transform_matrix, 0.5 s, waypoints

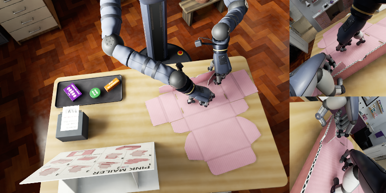R 639 -4 -1, 18 -3 -98, 24 97 2, 29, tips 14 17 107, 16 79 107, 6 44 74, -10 40 66, -21 39 59. L 553 91 30, -1 -14 -99, -100 4 0, 17, tips 18 -24 108, 17 -68 108, 6 -44 73, -10 -40 67, -22 -40 57. Camera 1003 -278 943, -45 4 -89, 28 95 -10
right matrix: -0.953 0.242 0.182 0.639 0.241 0.970 -0.025 -0.004 -0.182 0.020 -0.983 -0.001; gripper: 0.029; thumb: 0.014 0.017 0.107; index: 0.016 0.079 0.107; middle: 0.006 0.044 0.074; ring: -0.010 0.040 0.066; little: -0.021 0.039 0.059
left matrix: -0.044 -0.999 -0.010 0.553 -0.989 0.045 -0.141 0.091 0.141 0.004 -0.990 0.030; gripper: 0.017; thumb: 0.018 -0.024 0.108; index: 0.017 -0.068 0.108; middle: 0.006 -0.044 0.073; ring: -0.010 -0.040 0.067; little: -0.022 -0.040 0.057

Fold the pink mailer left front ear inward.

right matrix: -0.958 0.235 0.167 0.638 0.231 0.972 -0.040 -0.004 -0.172 0.000 -0.985 -0.025; gripper: 0.032; thumb: 0.015 0.016 0.109; index: 0.015 0.081 0.110
left matrix: -0.064 -0.998 -0.014 0.562 -0.987 0.066 -0.144 0.112 0.145 0.004 -0.989 0.026; gripper: 0.027; thumb: 0.016 -0.015 0.104; index: 0.016 -0.075 0.108; middle: 0.006 -0.044 0.078; ring: -0.010 -0.040 0.066; little: -0.021 -0.039 0.059
